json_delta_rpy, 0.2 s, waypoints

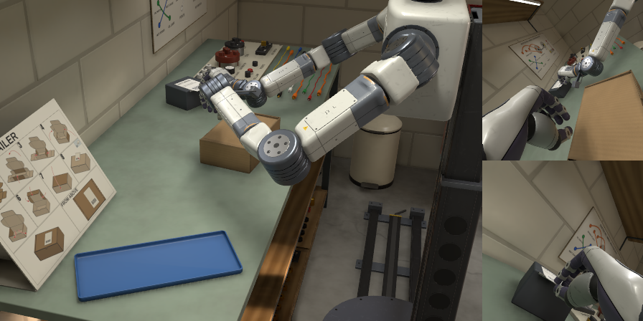R 741 -363 923, 74 -34 -58, 53 -24 81, 0, tips 15 38 124, 21 52 126, 4 53 125, -12 50 123, -28 49 110. L 571 -6 999, 13 -38 -91, -31 86 -41, 10, tips 15 -34 124, 21 -59 125, 4 -59 125, -13 -60 122, -28 -61 109. Base. Camera 100 1541 1704, 22 -85 -47, -97 -26 1

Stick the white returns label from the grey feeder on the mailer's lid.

{"right": {"position": {"x": -7.5, "y": 3.0, "z": 16.2}, "rotation": {"roll": 0.3, "pitch": 0.1, "yaw": 0.0}, "thumb": {"thumb_x": 1.1, "thumb_y": 13.3, "thumb_z": -5.0}, "index": {"index_x": -0.6, "index_y": -8.4, "index_z": -3.4}, "middle": {"middle_x": 0.3, "middle_y": -3.5, "middle_z": -1.7}, "ring": {"ring_x": 0.5, "ring_y": -2.8, "ring_z": -1.1}, "little": {"little_x": 0.0, "little_y": -0.1, "little_z": 0.0}}, "left": {"position": {"x": -0.2, "y": -0.1, "z": 0.2}, "thumb": {"thumb_x": -0.1, "thumb_y": 0.2, "thumb_z": 0.4}, "index": {"index_x": 0.0, "index_y": -0.2, "index_z": 0.1}, "middle": {"middle_x": 0.0, "middle_y": -0.6, "middle_z": 0.4}, "ring": {"ring_x": 0.0, "ring_y": -0.4, "ring_z": 0.1}, "little": {"little_x": -0.1, "little_y": 0.1, "little_z": 0.0}}, "base": {"forward": 0.0, "left": -0.1, "turn_left": 0.0}}
